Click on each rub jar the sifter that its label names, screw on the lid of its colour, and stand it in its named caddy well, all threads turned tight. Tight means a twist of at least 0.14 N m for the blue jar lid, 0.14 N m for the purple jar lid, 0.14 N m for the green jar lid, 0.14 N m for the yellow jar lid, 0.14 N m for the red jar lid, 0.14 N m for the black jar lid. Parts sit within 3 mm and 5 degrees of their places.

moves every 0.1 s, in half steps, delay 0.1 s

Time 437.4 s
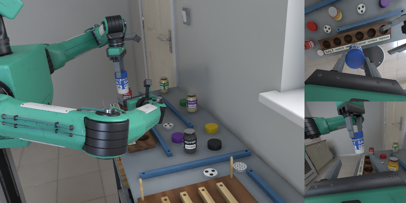C523 R467610533454500589589500546084e463582401 L455597568500600499490499401053e419567649

R480498391500512500500e442494397 L457524629503442499500
R477498414500510500500e448496418 L462550622502446501500
R481500443500506500500e463502448 L467576608502452501500
R489498470e481500475 L475592582500462500500
Re494498491 L482596554500476500500
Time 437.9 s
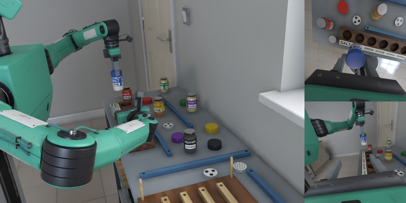C523 R463610508463500593593500537084e450581376 L445608600500600500538500407053e380573662

R498500496502500501500 L490584529500488500500
L496558509
R497500498500500500500 L497530501
R497498498 L497510498
hold
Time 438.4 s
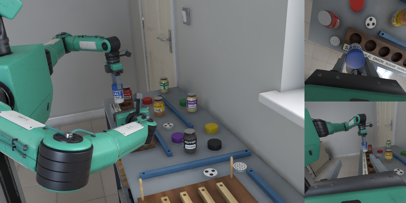C523 R463610507463500593593500537084e449581375 L443626608500600500549500413053e369575662

R498498499
hold
hold
L509500504
L520504514
L528510522
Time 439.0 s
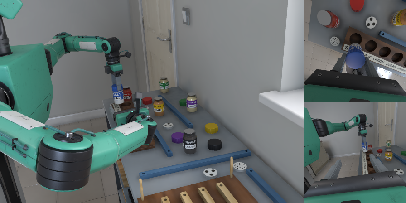C523 R462610507463500593593500537084e449581375 L443627608500600500549500413053e369575662

L532514524
L523512516
L511508505
L500506500
L498506499
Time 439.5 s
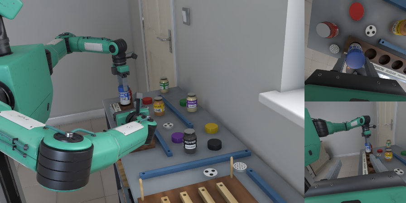C523 R463610507463500593593500537084e449581375 L450631613500600500549500413053e372575662

L497510498
L498512499
hold
hold
L497496498
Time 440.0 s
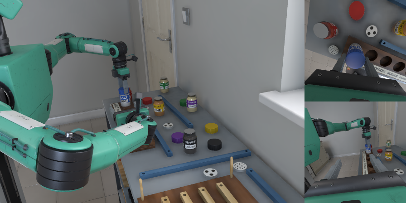C523 R463610507463500593593500537084e449581375 L450634613500600500549500413053e372575662

hold
hold
L499508497
L499518497
L498518499
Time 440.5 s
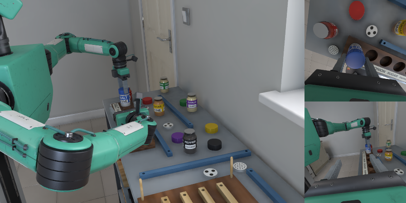C523 R462610507463500593593500537084e449581375 L450635613500600500549500413053e372575662

L498510499501500498511
hold
L497498498
hold
L498496499
